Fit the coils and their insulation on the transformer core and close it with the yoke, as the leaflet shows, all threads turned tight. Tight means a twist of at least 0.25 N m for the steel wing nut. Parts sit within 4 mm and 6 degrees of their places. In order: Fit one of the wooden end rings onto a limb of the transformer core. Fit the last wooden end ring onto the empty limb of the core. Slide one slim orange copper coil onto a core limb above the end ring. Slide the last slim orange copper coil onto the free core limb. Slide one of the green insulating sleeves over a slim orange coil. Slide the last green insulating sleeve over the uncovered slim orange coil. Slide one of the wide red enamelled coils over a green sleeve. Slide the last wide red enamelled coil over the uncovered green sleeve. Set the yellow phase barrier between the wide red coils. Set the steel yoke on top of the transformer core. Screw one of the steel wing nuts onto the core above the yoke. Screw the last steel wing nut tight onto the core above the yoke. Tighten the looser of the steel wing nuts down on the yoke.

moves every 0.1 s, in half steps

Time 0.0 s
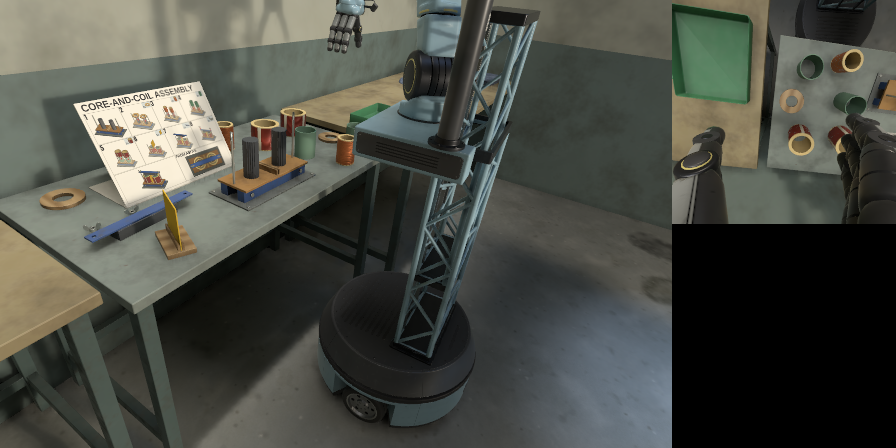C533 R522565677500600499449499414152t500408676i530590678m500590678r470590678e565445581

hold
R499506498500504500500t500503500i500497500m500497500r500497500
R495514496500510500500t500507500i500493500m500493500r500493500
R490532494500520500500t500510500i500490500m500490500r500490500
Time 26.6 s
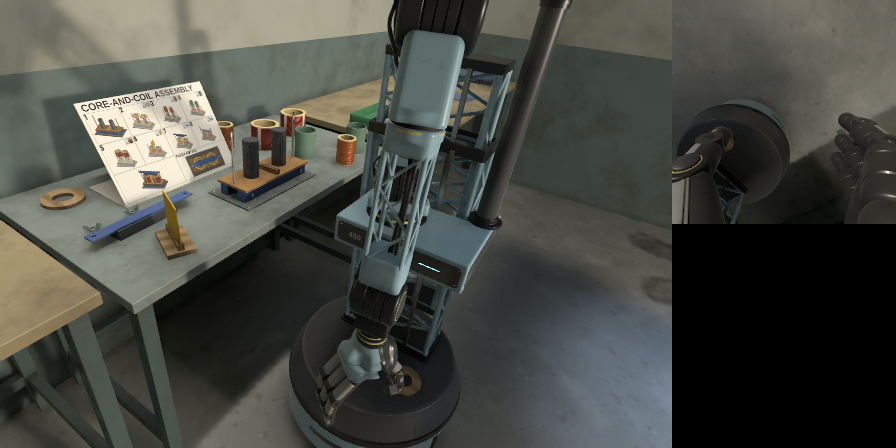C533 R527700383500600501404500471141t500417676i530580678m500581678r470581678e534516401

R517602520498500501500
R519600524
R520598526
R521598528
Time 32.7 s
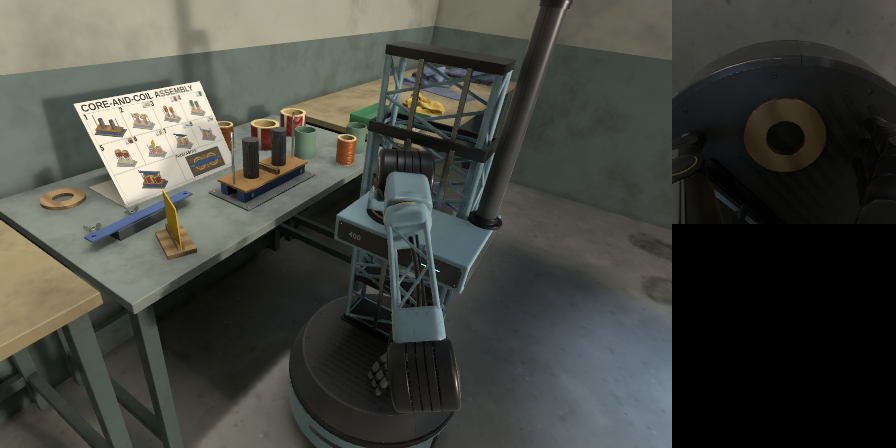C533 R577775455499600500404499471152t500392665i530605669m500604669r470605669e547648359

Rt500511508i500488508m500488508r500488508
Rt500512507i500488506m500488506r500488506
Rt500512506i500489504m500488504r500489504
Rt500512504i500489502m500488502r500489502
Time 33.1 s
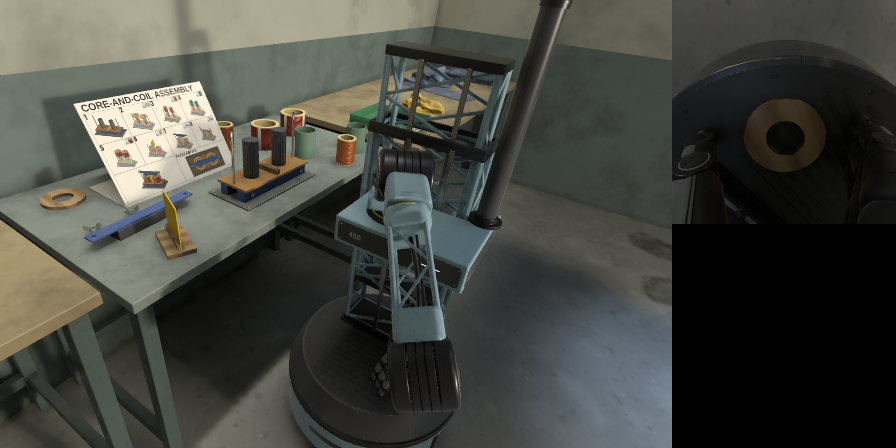C533 R577775455499600500404499471152t500404674i530591677m500590677r470590677e547648359

Ri500491501m500490501r500490501
Ri500491500m500491500r500491500
Rt500502500i500491500m500491500r500490500
Rt500504500i500490500m500490500r500490500
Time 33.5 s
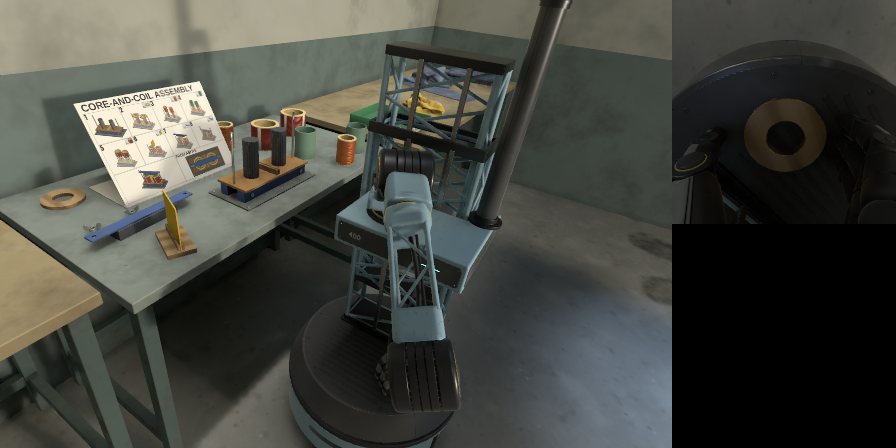C533 R577775455499600500404499471143t500411676i530579678m500577678r470578678e547648359

Rt500507500i500489500m500489500r500489500
Rt500510500i500489500m500489500r500489500
Rt500512500i500488500m500489500r500489500
Rt500513500i500488500m500497500r500488500
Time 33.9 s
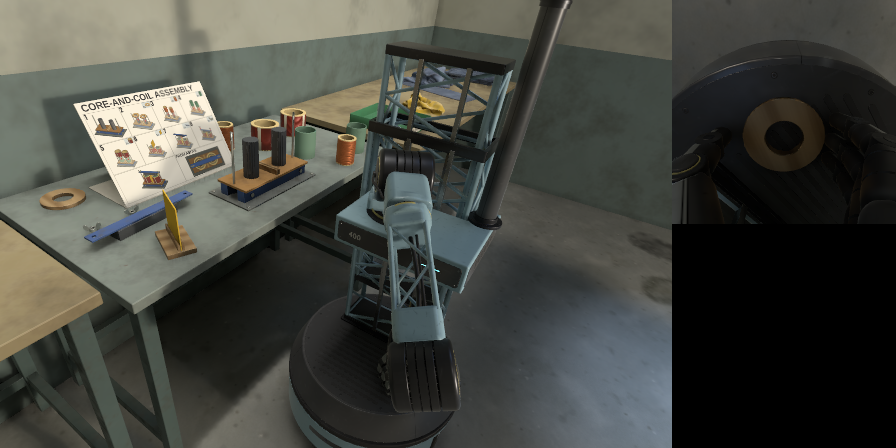C533 R577775455499600500404499471123t500419675i530566678m500565678r470565678e547648359

Rt500513500i500494500m500503500r500495500
Rt500513500i500495500r500495500
Rt500512500i500496500r500496500
Rt500512500
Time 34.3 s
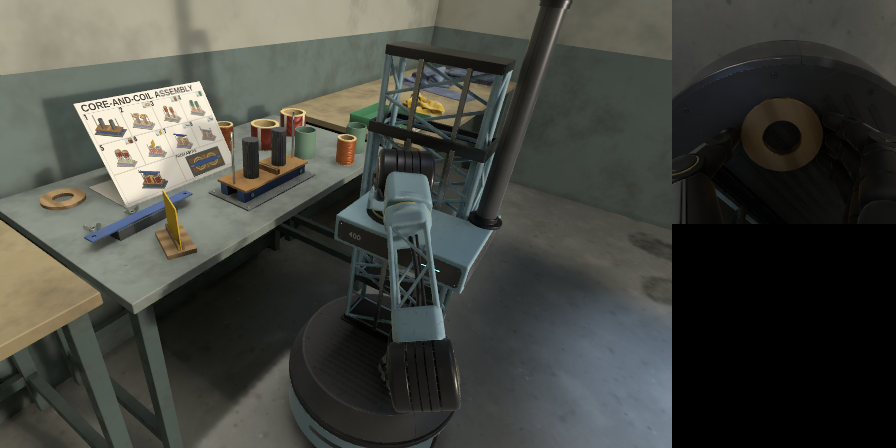C533 R577775455499600500404499471113t500431675i530558678m500567678r470558678e547648359

Rt500502501i500498500m500499500r500498500
Rt500504501i500497500m500496500r500497500
Rt500507501i500494500m500494500r500494500
Rt500509501m500494500
Rt500512500i500492500m500493500r500492500
Ri500492500r500492500
hold
Rt500512501
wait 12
R500498500
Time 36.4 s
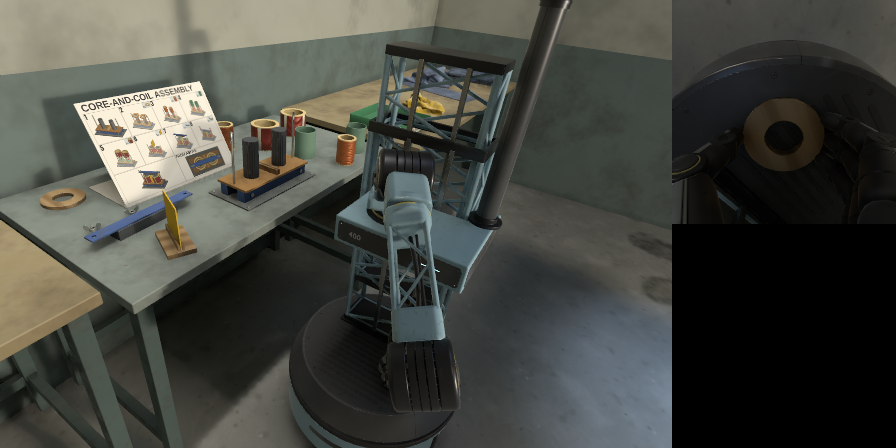C533 R577775455499600500404499471107t500434676i530556678m500564678r470556678e547648359

R500492500
R499482498
R495472496
R488468486501498497500
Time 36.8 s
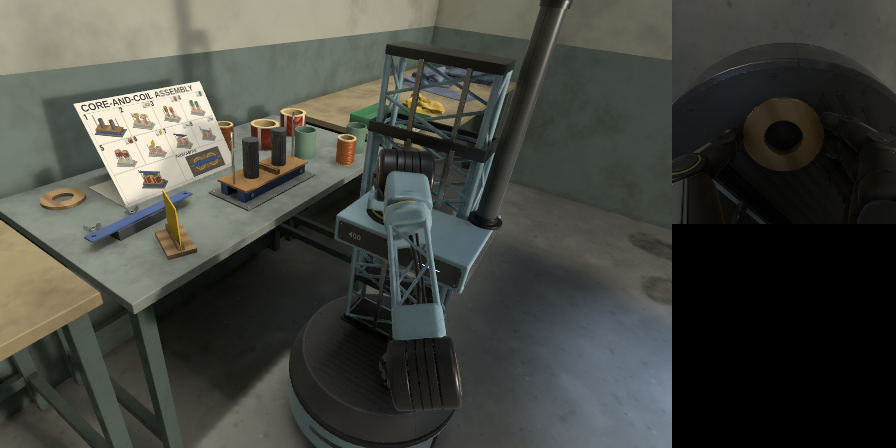C533 R577772455499600500404499471107t500434676i530555678m500564678r470556678e546645359

R482472473
R472480458501498497500
R467488449500496500500
R464492442500496500500e473424491
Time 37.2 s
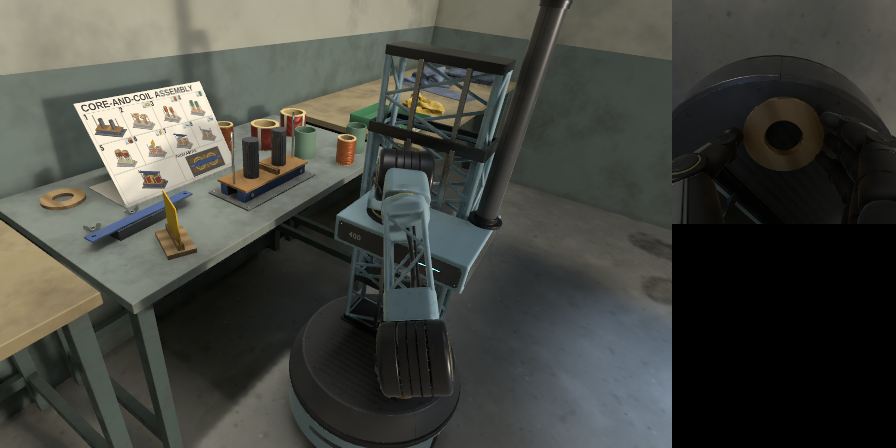C533 R572767447500600500405500469107t500434676i530555678m500564678r470556678e539632356

R461492441500496500500
R459490438500496500500
R458488436501496502500
R456484431501494502500
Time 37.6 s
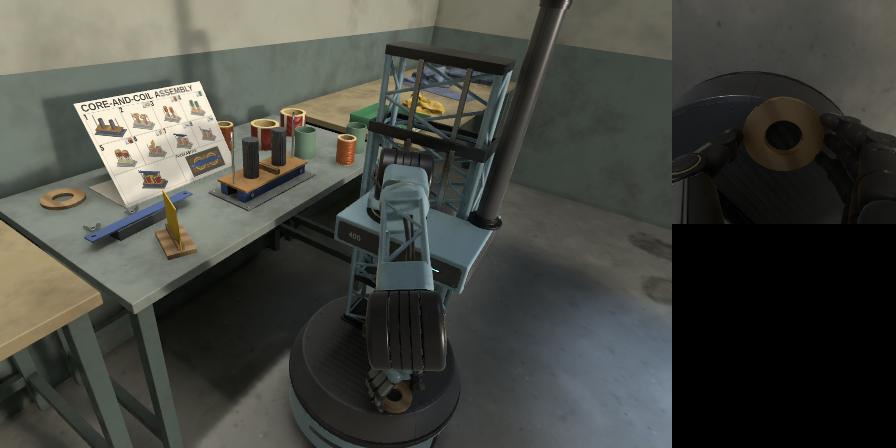C533 R563765433500600500406500466107t500434676i530555678m500564678r470556678e533615355

R453482430500494500500
R455482433500496500500
R460482444500496500500e488432511
R473486460e495450507
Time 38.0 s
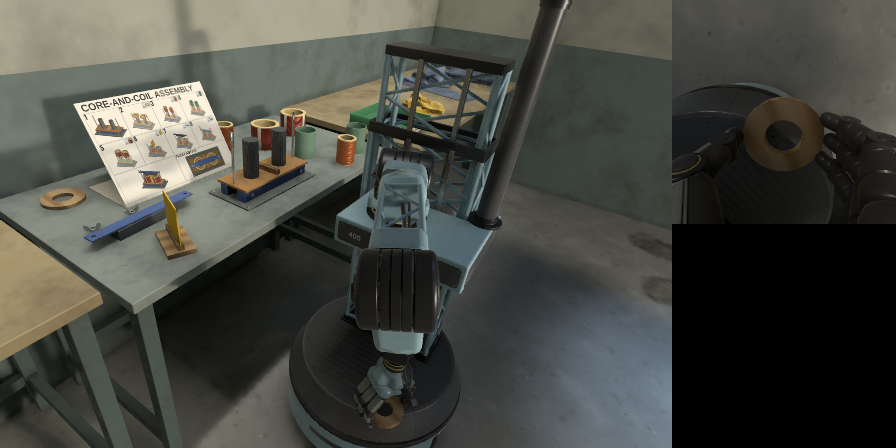C533 R553762420500600500407500462107t500434676i530555678m500564678r470556678e527598357

R485492476
R492498488
hold
R499500498
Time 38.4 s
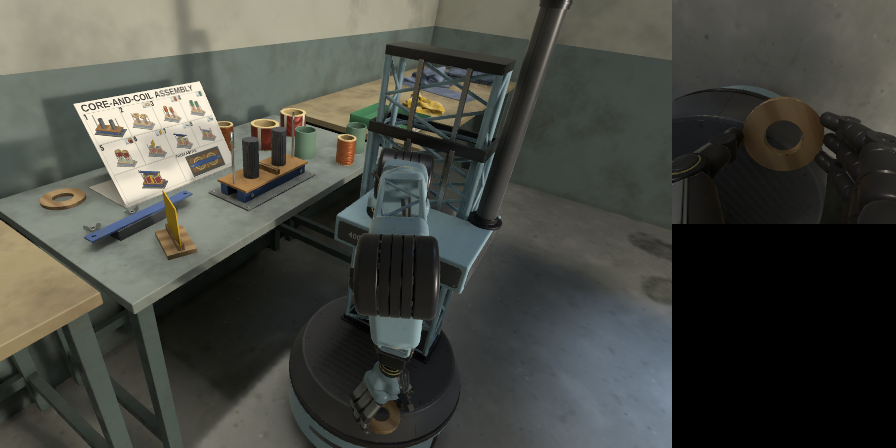C533 R551761416500600500407500462107t500434676i530555678m500564678r470556678e526594358

hold
R500498500
R501498502500498500500
hold
R500500500
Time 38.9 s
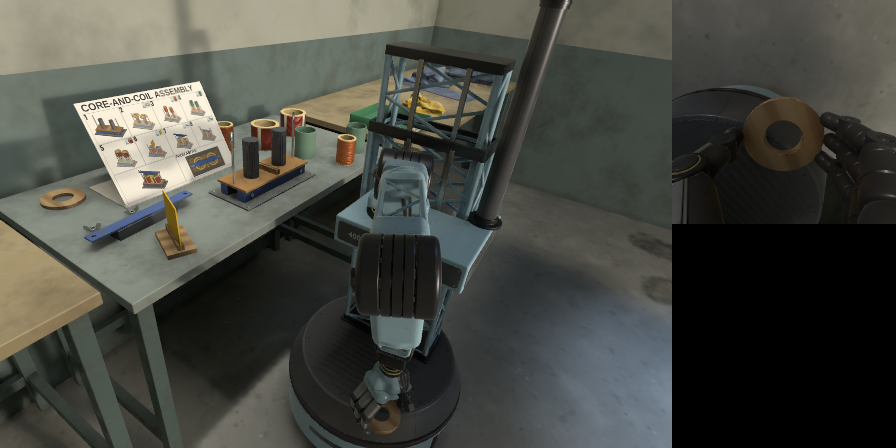C533 R551761416500600500408500461107t500434676i530555678m500564678r470556678e527594358

R495496496
R490488489
R481478481500498500500
R473470473500496500500
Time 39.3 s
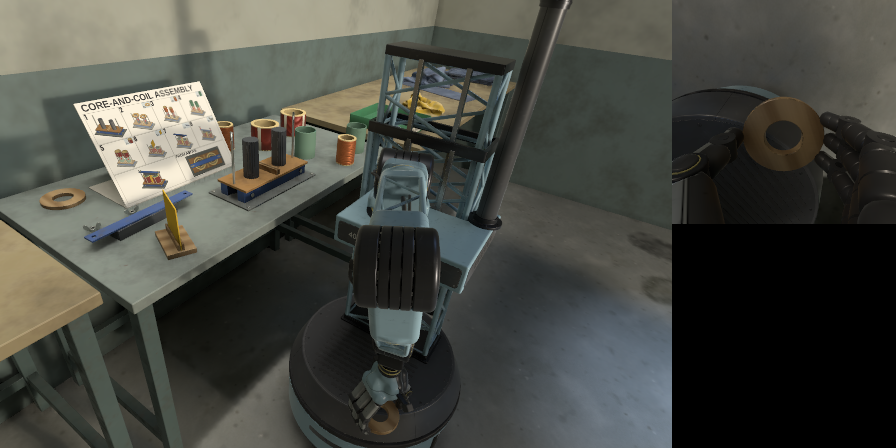C533 R549758414500600500408500461107t500434676i530555678m500564678r470556678e525589359

R463460463500494500500
R454450454500492500500
R447440449500492500500
R445434450500492500500
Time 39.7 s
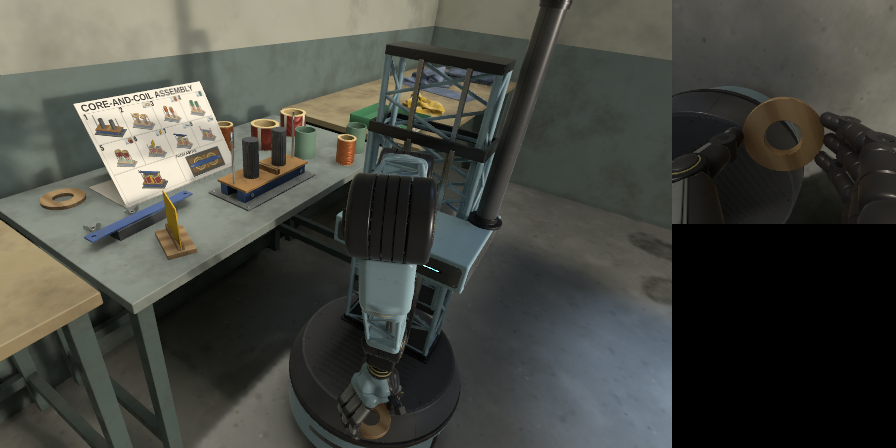C533 R540748405501600500410500456107t500434676i530555678m500564678r470556678e521571365

R443428455500492500500
R445422463500490500500
R445418472501490502500
R447414480501490502500
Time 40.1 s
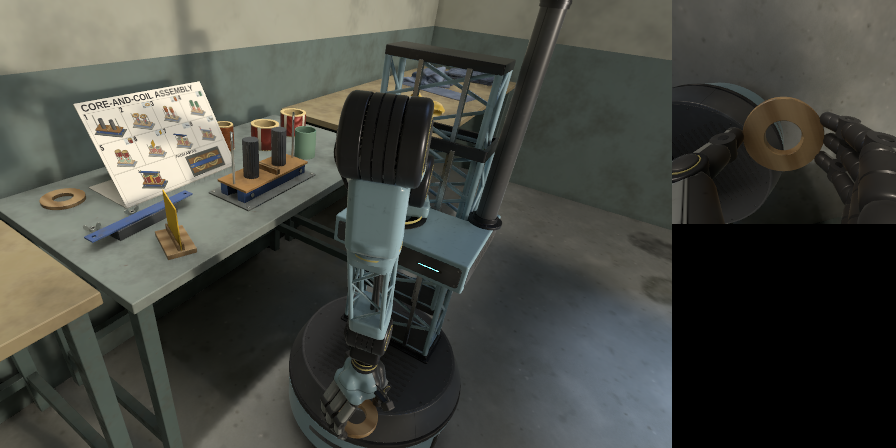C533 R528732397500600500413500450107t500434676i530555678m500564678r470556678e518548377

R448412486500490500500
R449408492500488500500
R448408495500488500500
R450408494500490500500
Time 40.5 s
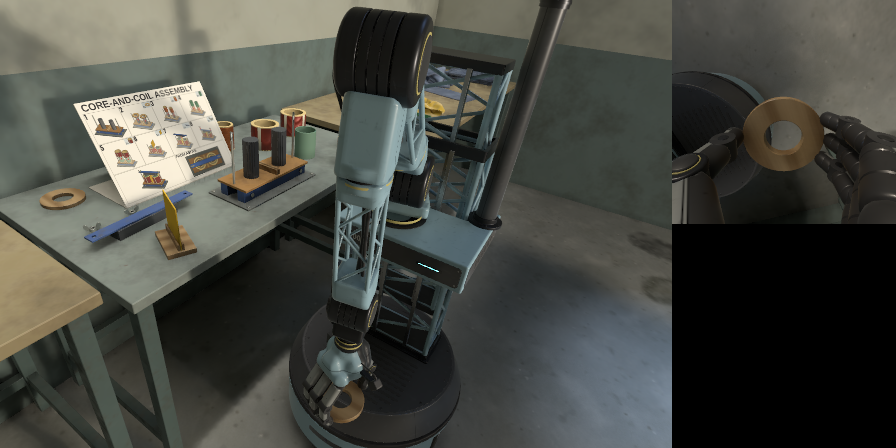C533 R517712395500600500418500443107t500434676i530555678m500564678r470556678e516527395

R448408495500490500500
R452408498501488502500
R452408502501488502500
R454406506502488499500
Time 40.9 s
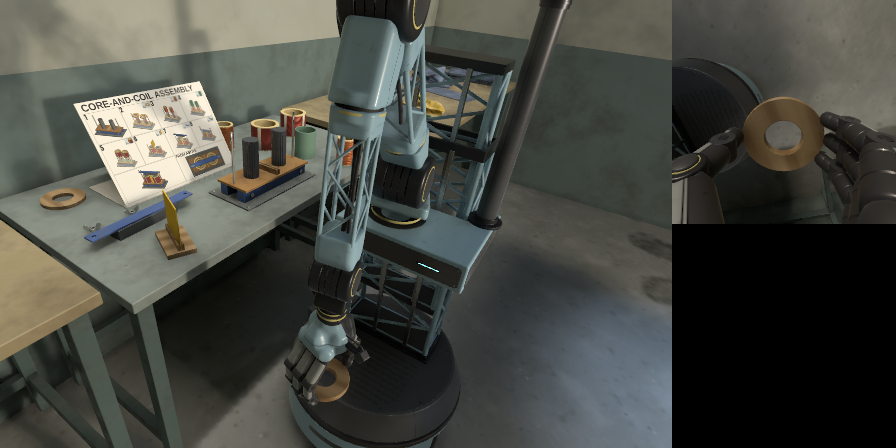C533 R506693394500600500423500436107t500434676i530555678m500564678r470556678e517509416

R454406510502488499500
R454406512500488500500
R456406516500490500500
R457406517500490500500
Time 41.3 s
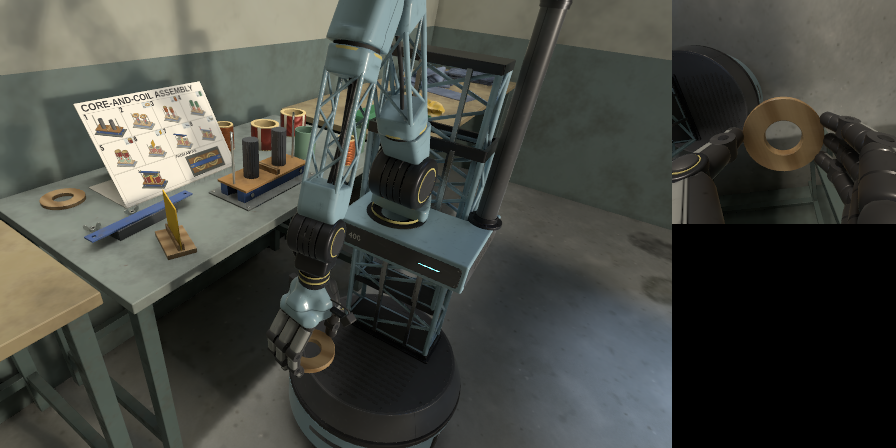C533 R496672397500600500429500430107t500434676i530555678m500564678r470556678e521497440

R457406517503488501500
R457406517503488501500
R461412516500488500500
R464422514500490500500t500512500m500493501
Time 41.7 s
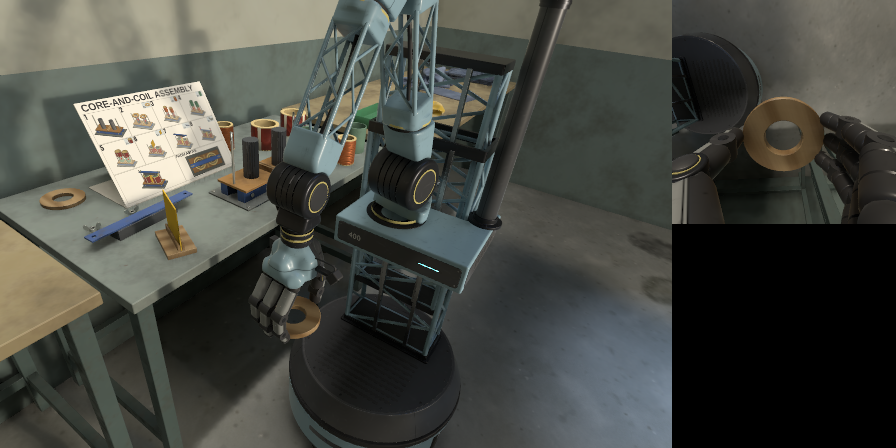C533 R488652401500600500436500424107t500434676i530555678m500564678r470556678e531491457

R471436513502492499500
R476450510502494499500
R485466506
R490480503501498502500
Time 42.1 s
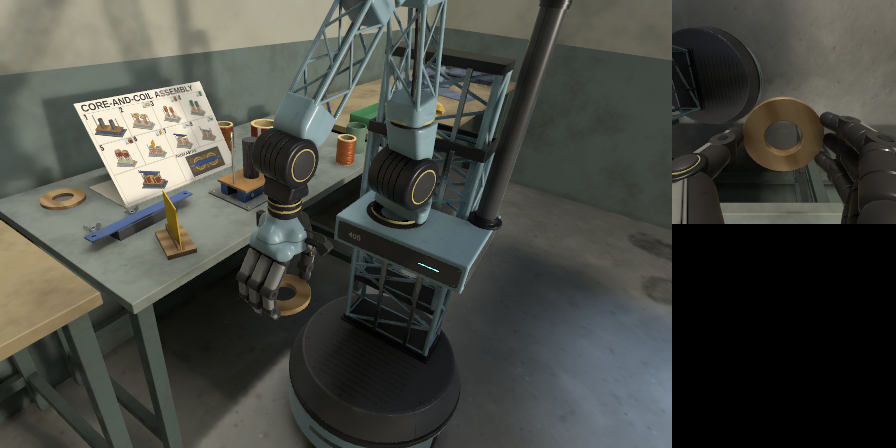C533 R483641403501600500439500421107t500434676i530555678m500564678r470556678e536489464

R494490501
hold
hold
hold
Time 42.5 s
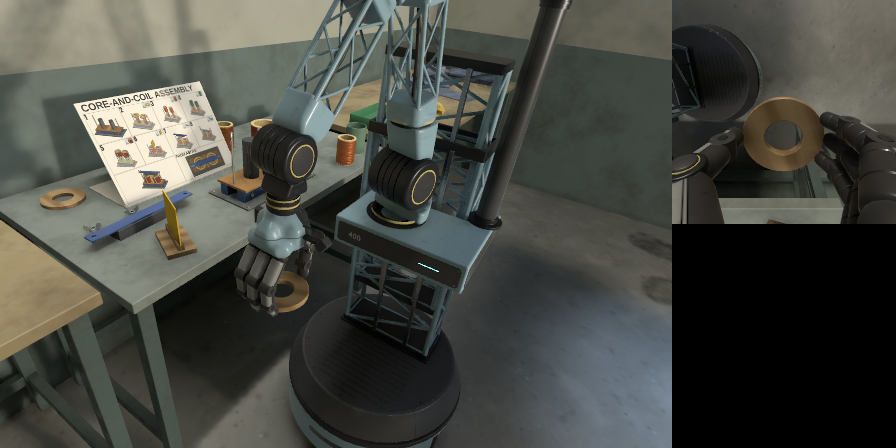C533 R482640403500600500440500420107t500434676i530555678m500564678r470556678e537488465

R500496500
R500488500e498490501
R500478500e496478500
R500468500e496466497
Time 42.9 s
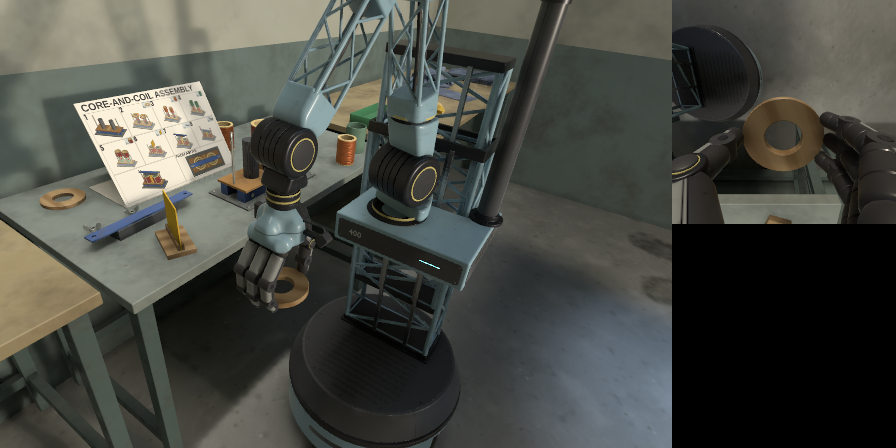C533 R482636403500600500440500420107t500434676i530555678m500564678r470556678e537486465

R500460500e500460500
R500450500e505456504
R500448500e505456506
R500452500e504458503
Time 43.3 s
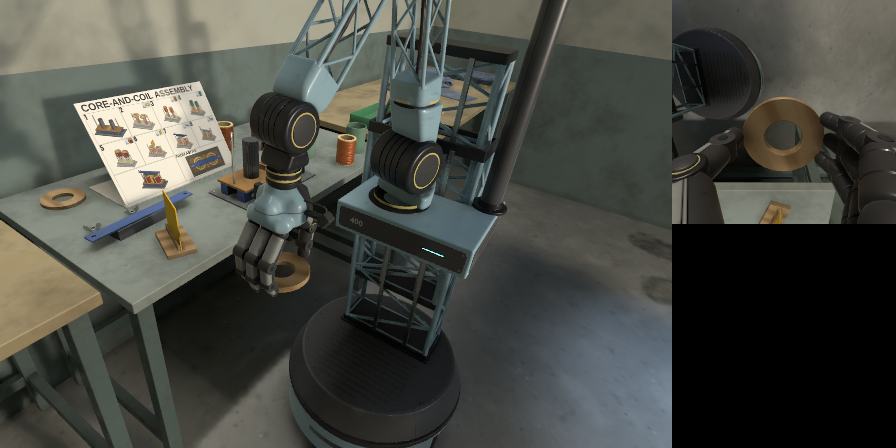C533 R482626403500600500440500420107t500434676i530555678m500564678r470556678e538477466

R500458500e500458500
R500458500e499458498
R501456502e500458500
R500456500e500458500
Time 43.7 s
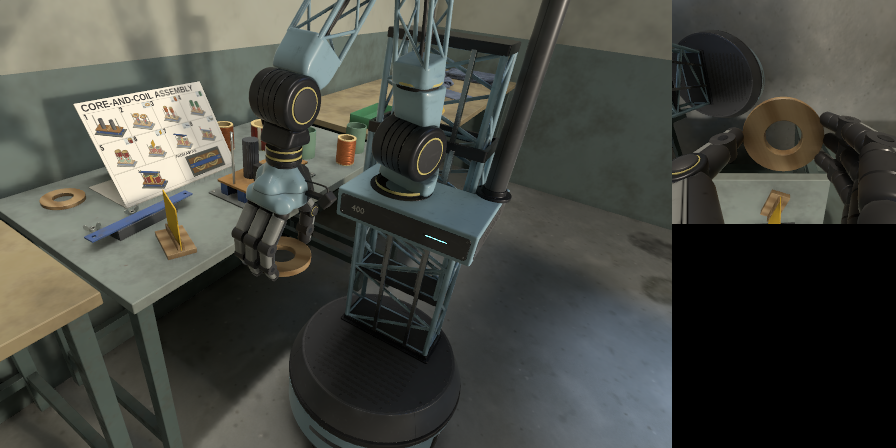C533 R482617403500600500440500420107t500434676i530555678m500564678r470556678e538468466

R500460500e499458498
R500458500e499458498
R500456500e500458500
R500456500e500458500
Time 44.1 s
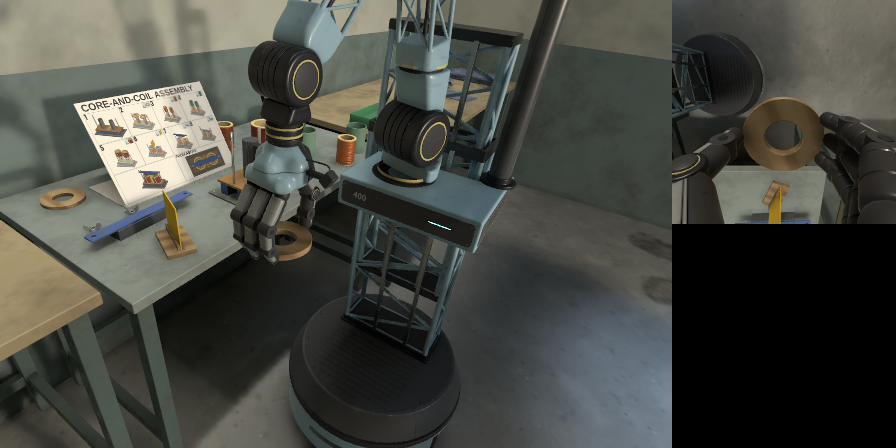C533 R482609403500600500440500420107t500434676i530555678m500564678r470556678e538459466

R500458500e499458498
R500458500e499458498
R500456500e500458500
R500458500e497458499
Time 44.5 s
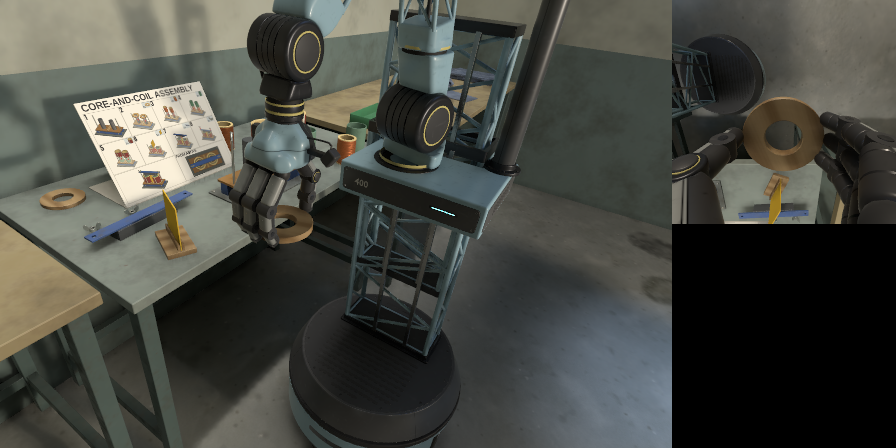C533 R482598403500600500440500420107t500434676i530555678m500564678r470556678e538450466

R500458500e497456499
R500460500e496456497
R500464500e495458494
R500474500e493466495
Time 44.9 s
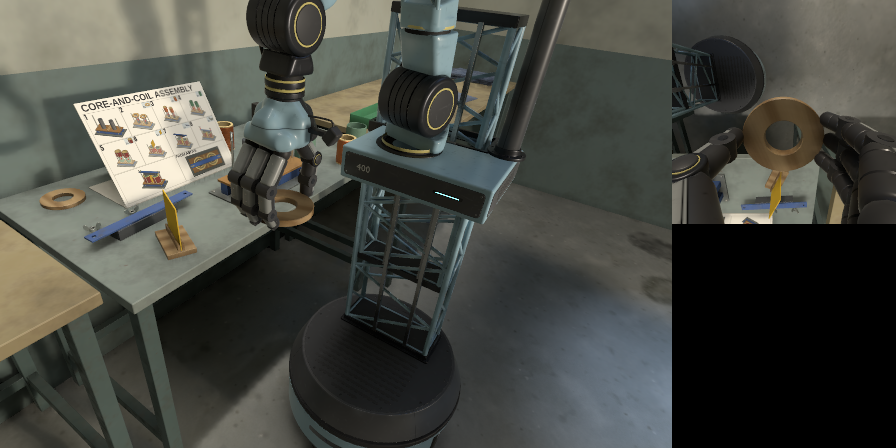C533 R482590403500600500440500420107t500434676i530555678m500564678r470556678e537441465

R500486500e495482496
hold
R501498502
hold
